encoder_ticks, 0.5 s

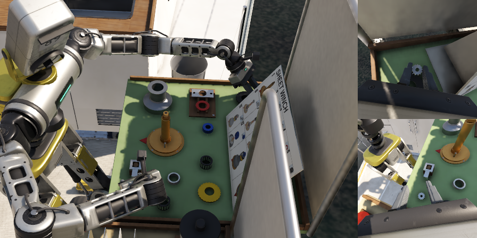R joints 103 51 -110 99 -38 79 -94, 359 -140 115, -47 53 -70, 75 67 0, 45. L joints 56 45 -37 62 -114 57 -14, 669 385 62, 68 -18 -71, -26 -97 0, 26. Torso joints 403. Base. Camera 637 -815 1184, -14 66 -74, 97 25 3
3215,2629,800,3179,1620,2949,973,45,2686,2555,1622,2755,749,2695,1890,26,403,0,0,2048

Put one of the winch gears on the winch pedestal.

3147,2628,787,3160,1579,2912,925,45,2573,2699,1691,2976,976,2783,1713,0,403,0,0,2048
